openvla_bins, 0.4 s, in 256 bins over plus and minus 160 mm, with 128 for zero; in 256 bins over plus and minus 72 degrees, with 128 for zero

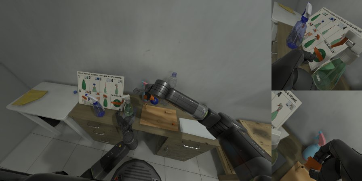R 79 41 610, -3 64 77, -6 -77 63, 19, tips 16 28 125, 21 62 126, 4 62 125, -12 59 122, -28 58 109. L -68 164 674, 29 -35 89, 95 22 -23, 96, tips 15 12 123, 21 -106 124, 4 -106 126, -13 -107 122, -28 -104 102. Base. Head 7 44. Camera 688, 0 -71 -70

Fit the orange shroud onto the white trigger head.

54 105 104 139 109 112 9 128 128 128 128 128 128 128 128 128 128 128 128 128 128 128 127 128 128 128 128 128 255 128 128 128 128 128 128 128 128 128 128 128 128 128 128 128 128 128 128 128 128
